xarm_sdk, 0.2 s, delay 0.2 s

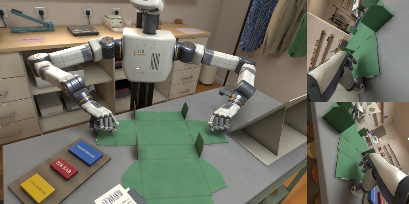R 563 -205 8, 40 9 -91, 32 92 24, 30, tips 15 15 108, 16 77 107, 6 44 75, -10 40 67, -22 39 60. L 557 278 7, 40 -8 -91, -34 91 -23, 30, tips 15 -15 107, 16 -76 108, 6 -44 74, -10 -40 66, -22 -39 59. Base. Camera 1174 -130 562, -83 15 -54, 11 99 10
right.set_servo_cartesian([563.4, -204.7, 7.7, 165.5, 19.8, 155.9])
right.set_gripper_position(266)
right.move_thumb(14.6, 15.1, 107.6)
right.move_index(16.1, 76.7, 107.2)
right.move_middle(6.0, 43.6, 74.7)
right.move_ring(-10.1, 39.7, 66.7)
right.move_little(-21.6, 39.0, 60.0)
left.set_servo_cartesian([556.7, 277.8, 7.5, -165.7, 19.5, -154.5])
left.set_gripper_position(263)
left.move_thumb(15.1, -15.2, 107.5)
left.move_index(16.1, -76.2, 107.6)
left.move_middle(6.0, -43.6, 74.1)
left.move_ring(-9.8, -40.1, 66.0)
left.move_little(-21.5, -39.2, 59.2)
base.move(0.0, 0.0, 0.0)

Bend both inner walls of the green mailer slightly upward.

right.set_servo_cartesian([562.3, -191.9, 39.3, 157.6, 18.8, 153.2])
right.set_gripper_position(239)
right.move_thumb(17.6, 18.1, 105.6)
right.move_index(16.0, 76.7, 107.2)
right.move_middle(6.0, 43.6, 74.6)
right.move_ring(-10.2, 39.8, 66.5)
right.move_little(-21.3, 38.9, 60.1)
left.set_servo_cartesian([556.4, 264.0, 39.1, -157.5, 18.7, -151.8])
left.set_gripper_position(236)
left.move_thumb(17.2, -18.5, 106.2)
left.move_index(15.6, -76.9, 107.7)
left.move_middle(6.0, -43.6, 73.9)
left.move_little(-21.3, -39.2, 59.3)
base.move(0.0, 0.1, 0.0)
